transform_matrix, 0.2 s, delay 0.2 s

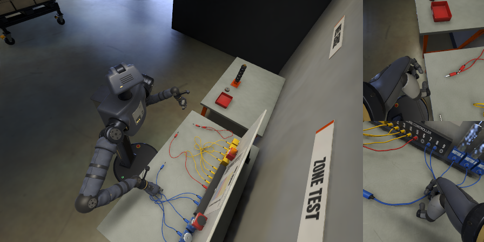R 358 -303 28, 6 30 -95, 98 -19 0, 15, tips 17 26 106, 17 68 108, 6 44 74, -10 40 66, -22 39 59. L 364 374 138, 44 -42 -79, -9 -90 43, 14, tips 17 -27 107, 17 -67 108, 6 -44 74, -10 -40 66, -21 -39 59. Base. Camera 482 -579 1311, -8 57 -82, 95 29 11
right matrix: 0.181 0.982 0.062 0.358 0.936 -0.191 0.296 -0.303 0.302 0.004 -0.953 0.028; gripper: 0.015; thumb: 0.017 0.026 0.106; index: 0.017 0.068 0.108; middle: 0.006 0.044 0.074; ring: -0.010 0.040 0.066; little: -0.022 0.039 0.059
left matrix: 0.892 -0.089 0.443 0.364 0.121 -0.898 -0.423 0.374 0.436 0.431 -0.790 0.138; gripper: 0.014; thumb: 0.017 -0.027 0.107; index: 0.017 -0.067 0.108; middle: 0.006 -0.044 0.074; ring: -0.010 -0.040 0.066; little: -0.021 -0.039 0.059
base: 0.000 0.000 0.000

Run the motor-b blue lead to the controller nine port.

right matrix: 0.085 0.996 0.033 0.350 0.937 -0.091 0.338 -0.253 0.339 0.002 -0.941 0.047; index: 0.017 0.068 0.107; middle: 0.007 0.044 0.074; little: -0.021 0.040 0.060
left thumb: 0.017 -0.026 0.106
base: 0.000 0.000 0.001
